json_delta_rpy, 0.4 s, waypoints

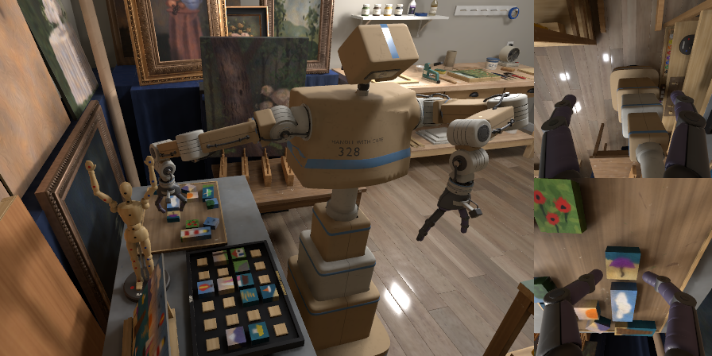R -226 -669 800, -18 1 -98, -7 -100 0, 55, tips 0 -36 146, 0 35 147. L 395 104 1023, 0 0 -100, 0 -100 0, 126, tips 0 75 146, 0 -74 147. Base. Camera 1009 -596 1648, -83 23 -50, 25 97 2

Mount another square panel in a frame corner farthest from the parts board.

{"right": {"position": {"x": 0.8, "y": 0.4, "z": -27.6}, "rotation": {"roll": -0.1, "pitch": 0.0, "yaw": 0.0}, "grip": 0.45, "thumb": {"thumb_x": 0.0, "thumb_y": -0.3, "thumb_z": 0.0}, "index": {"index_x": 0.0, "index_y": 0.5, "index_z": 0.0}}, "left": {"position": {"x": 0.1, "y": 0.1, "z": -0.1}}, "base": {"forward": 0.2, "left": 0.0, "turn_left": 0.0}}
